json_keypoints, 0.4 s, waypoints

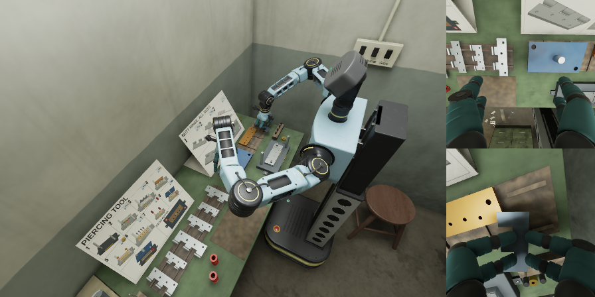R 419 -217 44, 0 0 -100, -30 -95 0, 10, tips 19 -13 109, 19 14 109, -19 14 108, -19 -13 109. L 424 236 221, 0 0 -100, 0 -100 0, 112, tips 19 66 131, 19 -66 131, -19 -66 131, -19 66 131. Base. Camera 84 742 1002, 37 -54 -75, -87 -49 -8
{"right": {"points": [418.4, -217.4, 163.9, 423.2, -202.6, 44.0, 414.1, -231.6, 43.9], "thumb": [18.6, -12.8, 109.0], "index": [18.6, 13.7, 109.0], "middle": [-18.6, 13.9, 108.4], "ring": [-18.6, -12.8, 108.6]}, "left": {"points": [424.1, 235.3, 341.0, 423.8, 169.7, 220.9, 423.8, 301.4, 221.1], "thumb": [18.6, 66.1, 131.0], "index": [18.6, -66.1, 131.0], "middle": [-18.6, -66.1, 131.0], "ring": [-18.6, 66.1, 131.0]}, "base": [0.0, 0.0, 0.000]}

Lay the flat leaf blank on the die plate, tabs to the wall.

{"right": {"points": [362.8, -151.4, 185.5, 369.6, -143.5, 65.5, 355.5, -157.6, 65.5], "thumb": [18.6, -9.8, 107.3], "index": [18.6, 8.9, 106.3], "middle": [-18.6, 9.9, 106.0], "ring": [-18.6, -8.9, 106.1]}, "left": {"points": [424.0, 235.9, 341.1, 423.8, 170.0, 221.1, 423.8, 301.7, 221.1]}, "base": [-0.2, 0.2, 0.000]}
